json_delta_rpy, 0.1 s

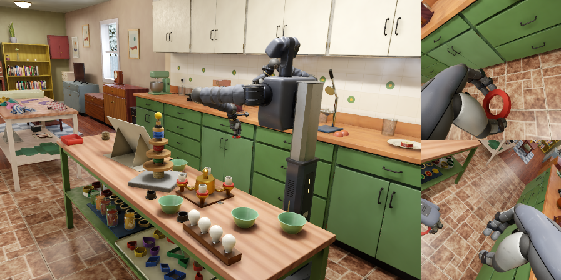R 428 -210 443, 0 0 -100, 98 21 0, 25, tips 15 27 125, 24 66 125, 6 67 125, -10 41 66, -22 39 59. L 457 -67 154, 1 0 -100, -46 89 -1, 48, tips 16 -14 125, 24 -77 125, 6 -77 126, -10 -43 56, -22 -41 51. Base. Camera -1009 1408 663, 74 -62 -26, -64 -77 3

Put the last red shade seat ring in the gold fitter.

{"right": {"grip": 0.25}, "left": {"grip": 0.35}, "base": {"forward": 0.5, "left": 0.0, "turn_left": 0.8}}
